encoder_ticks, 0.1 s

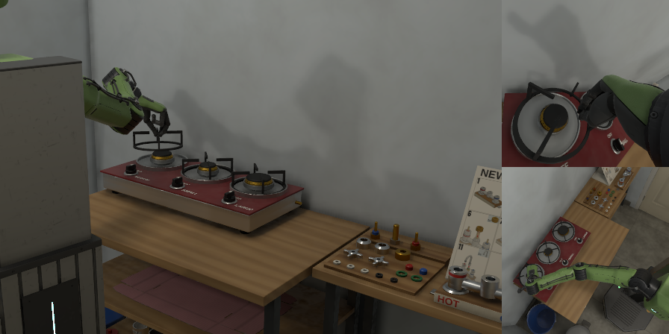R joints 33 57 59 -106 86, 373 -714 1000, -8 -11 -99, -57 -81 14, 0, tips 16 41 123, 24 55 125, 7 55 125, -10 43 55. Torso joints 726. Base. Camera -1332 612 1559, 66 -69 -30, -72 -70 2
2423,2700,2724,838,3029,0,16,41,123,24,55,125,7,55,125,-10,43,55,726,0,0,2048

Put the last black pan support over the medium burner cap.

2426,2706,2696,852,3044,0,24,90,85,16,24,106,3,27,106,-10,43,56,726,0,0,2048
